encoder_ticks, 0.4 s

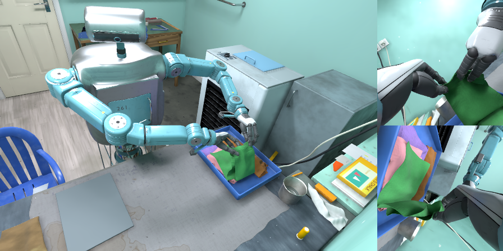R joints 84 -19 -89 51 -96 17 98, 548 312 160, 75 48 -45, -54 84 -1, 1, tips 14 38 126, 21 51 126, 2 56 128. L joints -8 77 3 114 -20 -9 96, 550 386 182, 69 -20 -70, -69 13 -71, 0, tips 18 -39 125, 23 -52 126, 3 -44 124. Torso joints 266. Base. Camera 945 -253 814, -62 46 -64, 53 84 9
3006,1837,1032,2633,950,2243,3160,1,14,38,126,21,51,126,2,56,128,1952,2920,2085,3346,1818,1945,3145,0,18,-39,125,23,-52,126,3,-44,124,266,0,0,2048

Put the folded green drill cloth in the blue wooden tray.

3005,1845,1019,2677,895,2280,3171,0,18,67,113,20,34,118,5,40,121,1754,2852,2269,3391,1796,1973,3114,0,18,-65,114,19,-32,116,5,-39,120,267,0,0,2048
